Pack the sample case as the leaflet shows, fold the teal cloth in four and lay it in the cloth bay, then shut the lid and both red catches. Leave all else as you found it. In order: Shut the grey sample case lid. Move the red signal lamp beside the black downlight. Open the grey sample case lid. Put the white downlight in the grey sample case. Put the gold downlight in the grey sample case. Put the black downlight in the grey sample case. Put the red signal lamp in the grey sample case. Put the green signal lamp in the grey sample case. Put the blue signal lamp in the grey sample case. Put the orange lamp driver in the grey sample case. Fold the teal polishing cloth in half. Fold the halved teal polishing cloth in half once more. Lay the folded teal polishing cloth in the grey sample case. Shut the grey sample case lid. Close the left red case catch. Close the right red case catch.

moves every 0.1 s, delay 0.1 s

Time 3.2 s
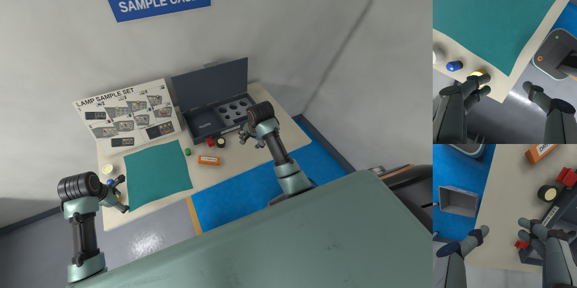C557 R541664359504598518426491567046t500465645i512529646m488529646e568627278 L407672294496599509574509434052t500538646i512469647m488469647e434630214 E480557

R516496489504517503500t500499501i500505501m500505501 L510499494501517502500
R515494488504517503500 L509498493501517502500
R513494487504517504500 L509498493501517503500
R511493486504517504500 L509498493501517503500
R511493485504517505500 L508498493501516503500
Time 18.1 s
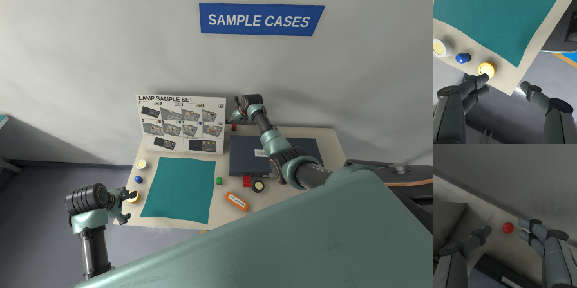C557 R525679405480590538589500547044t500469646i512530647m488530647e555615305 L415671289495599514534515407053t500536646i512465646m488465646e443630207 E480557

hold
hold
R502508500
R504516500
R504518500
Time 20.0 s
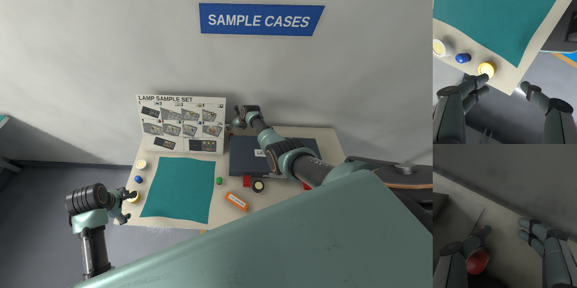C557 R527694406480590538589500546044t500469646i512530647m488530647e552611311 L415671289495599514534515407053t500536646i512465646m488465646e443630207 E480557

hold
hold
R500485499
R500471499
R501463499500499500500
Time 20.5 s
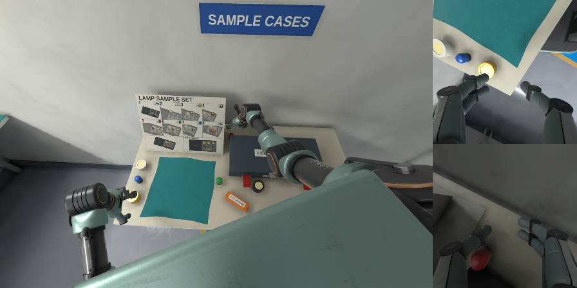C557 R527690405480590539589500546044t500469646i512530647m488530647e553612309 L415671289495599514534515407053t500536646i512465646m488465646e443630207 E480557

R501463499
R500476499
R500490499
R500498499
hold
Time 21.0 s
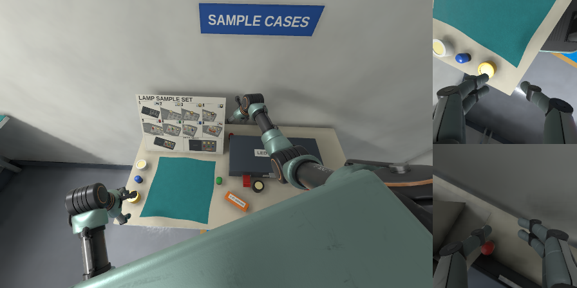C557 R527678405480590538588500547044t500469646i512530647m488530647e556615306 L415671289495599514534515407053t500536646i512465646m488465646e443630207 E480557

hold
hold
R500498499 L500501499
Re500505500 L500504499e500505501
Re501510500 L500509499e500510501
Re502515499 L500513499e500515501
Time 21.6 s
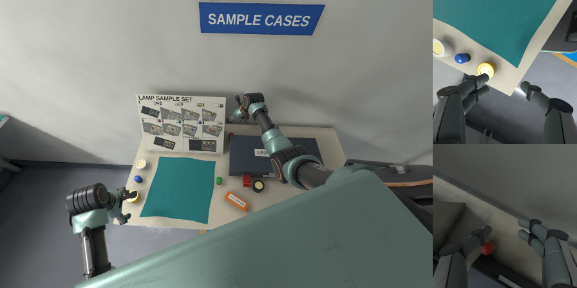C557 R527677406480590538588500547044t500469646i512530647m488530647e556614306 L415671289495599514534515407053t500536646i512465646m488465646e443629207 E480557

Re502517500 L500514499e500516501
Re502518500 L500516499e500518501
Re502517501 L500515499e500517501
Re502514501 L500514499e500515501
R500499499e501510501 L500510499e500511501
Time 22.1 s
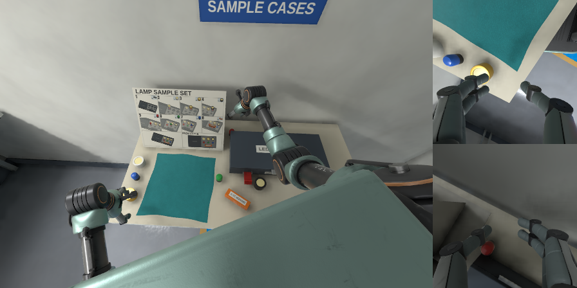C557 R527668405480590538588500547044t500469646i512530647m488530647e558614305 L415671289495599514534515407053t500536646i512465646m488465646e443629207 E480557

Re500506501 L500506499e500506501
hold
hold
hold
hold
R503498493493504501500t500501500
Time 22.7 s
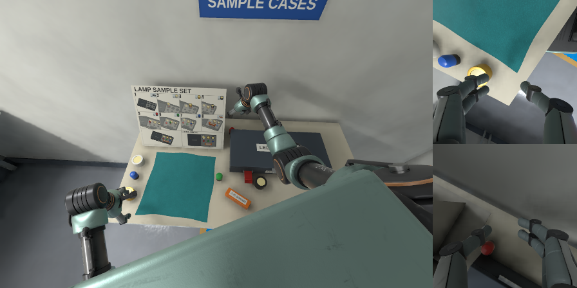C557 R527666405480590538588500547044t500469646i512530647m488530647e558615306 L415671289495599514534515407053t500536646i512465646m488465646e443630207 E480557

R505498486486507502500
R506498483483508503500
R506498483483508503500
R505498483482509502500
R502499484482509502500
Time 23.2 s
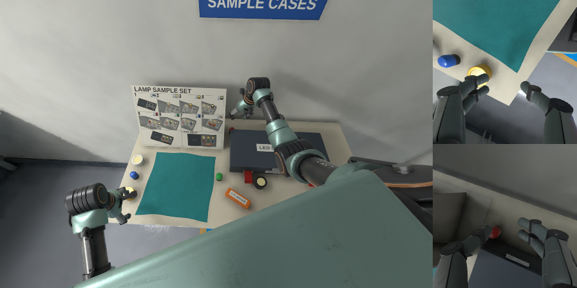C557 R530666398479596517593514533043t500470646i512530647m488530647e559612310 L415671289495599514534515407053t500536646i512465646m488465646e443630207 E480557

R499501485483508502500
R496502486485508502500
R496500491490505502500
R499499496496502501500
hold
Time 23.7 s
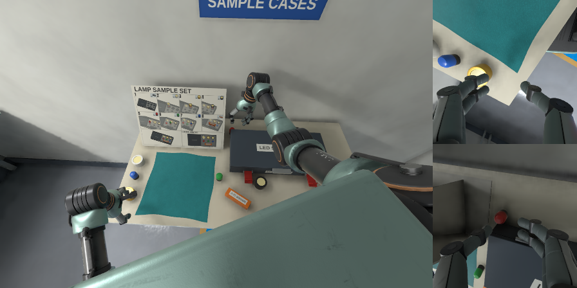C557 R529666391477597495596524516043t500470646i512530647m488530647e556606316 L415671289495599514534515407053t500536646i512465646m488465646e443630207 E480557

hold
hold
R497506499
R493513499
R491516499500499500500
R492516498
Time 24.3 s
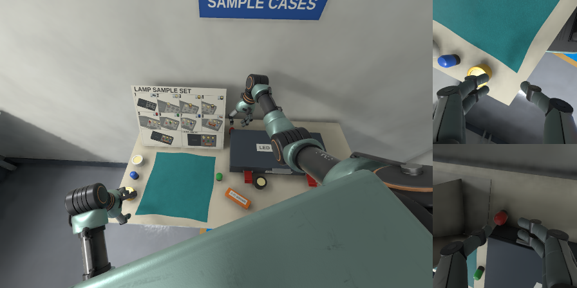C557 R527670391477597494596524516043t500470646i512530647m488530647e555605316 L415671289495599514534515407053t500536646i512465646m488465646e443630207 E480557

R494514497
R495512497
R495510497500500500500
R494511497
R495511497
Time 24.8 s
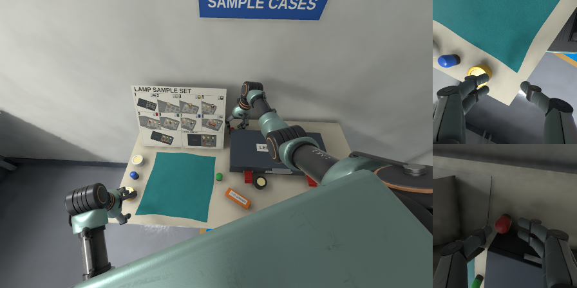C557 R524677391477597494596524517043t500470646i512530647m488530647e552604317 L415671289495599514534515407053t500536646i512465646m488465646e443630207 E480557

R496510497
R498506497
R499501499
hold
hold
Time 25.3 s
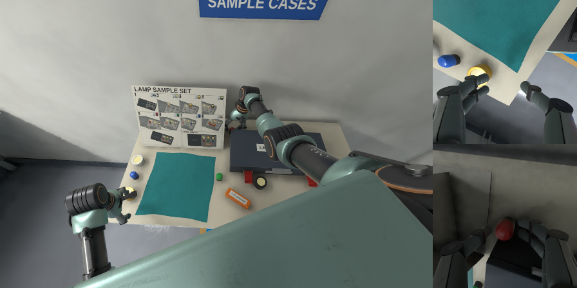C557 R522682390477597494596524516043t500470646i512530647m488530647e550603318 L415671289495599514534515407053t500536646i512465646m488465646e443630207 E480557

hold
Rt500509500i500491500m500491500
Rt500512500i500488500m500487500
Rt500513500i500487500m500487500
Rt500503499i500497499m500497499
Rt500507497i500496498m500495498
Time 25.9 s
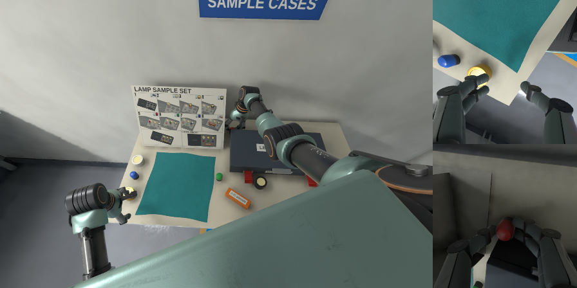C557 R522682390477597494596524516025t500479646i512520647m488521648e550603318 L415671289495599514534515407053t500536646i512465646m488465646e443630207 E480557

R500499498t500512494i500492496m500491496
Rt500515494i500489496m500488496
hold
R502495499i500489497m500488496
R506489500
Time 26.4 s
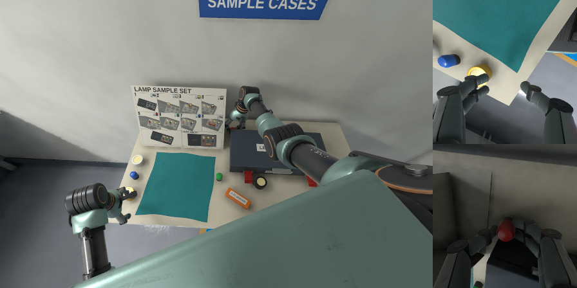C557 R522682390477597494596524517022t500481644i512520646m488521647e550603318 L415671289495599514534515407053t500536646i512465646m488465646e443630207 E480557

R510484501
R512480501
R514479501t500508498i500493498m500491498
R516477500m500491497
R514481499
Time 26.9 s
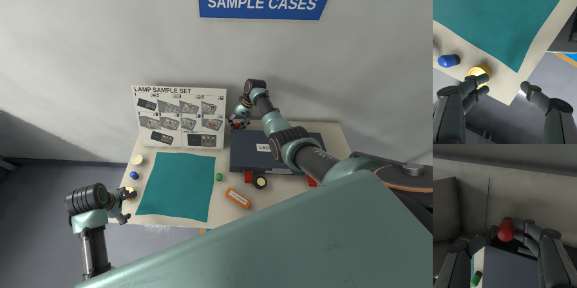C557 R528673391477597494596524516022t500481645i512520646m488520647e554605317 L415671289495599514534515407053t500536646i512465646m488465646e443630207 E480557

R507490498
R502496499
hold
hold
hold
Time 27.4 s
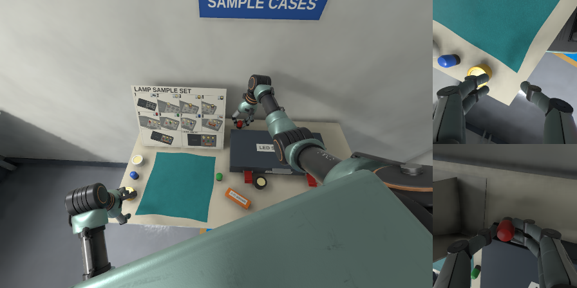C557 R531669391477597494596524516023t500480645i512520646m488520646e557605316 L415671289495599514534515407053t500536646i512465646m488465646e443630207 E480557

L500498499
R500494499e499494501 L500494499e500495501
R500485499e499485501 L500486499e500487501
R500478499e499479501 L500479499e500480502
R500475498e499477501 L500476499e500478502
R500477498e499478501 L500478499e500479502
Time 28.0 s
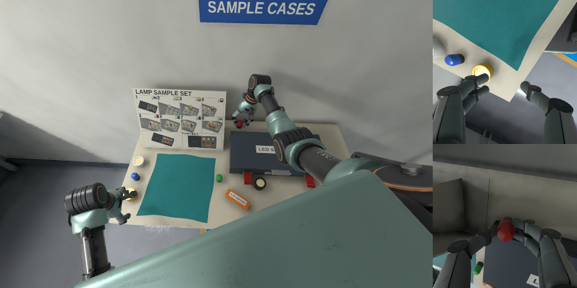C557 R531669391477597494596524517023t500480645i512520646m488520646e557605316 L415670289495599514534515407053t500536646i512465646m488465646e443630207 E480557

R500481499e498478501 L500481499e500479501
R500491499e498487501 L500491499e500488500
hold
hold
hold
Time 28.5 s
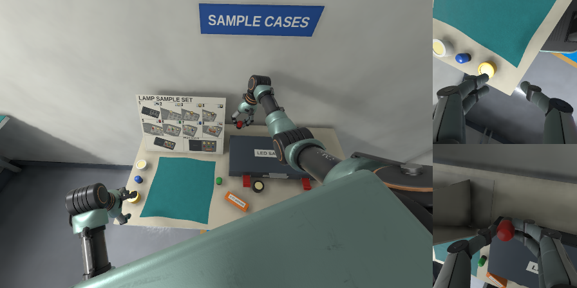C557 R531670391477597494596524516023t500480645i512520646m488520646e557605316 L415671289495599514534515407053t500536646i512465646m488465646e443630207 E480557

hold
R509501481501494500500
R516504464501488499500
R519504451501484499500t500510496i500492497
R517500449501483500500t500512496i500491497m500490497
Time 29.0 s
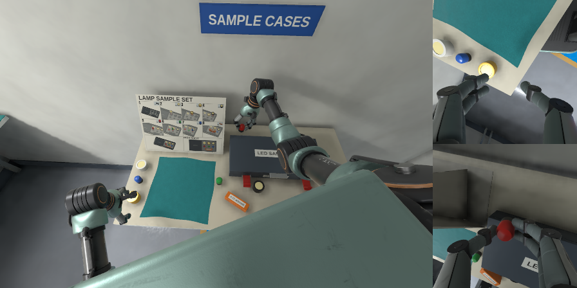C558 R534671384478597493594523525023t500480645i512520646m488520646e562611309 L415671289495599514534515407053t500536646i512465646m488465646e444630206 E480557

R514499446500483499500t500513495i500490496m500489496
R511497447500483499500t500513495m500488496
R509496446499482499500
R508496446499482499500i500490497
R508500446499483499500
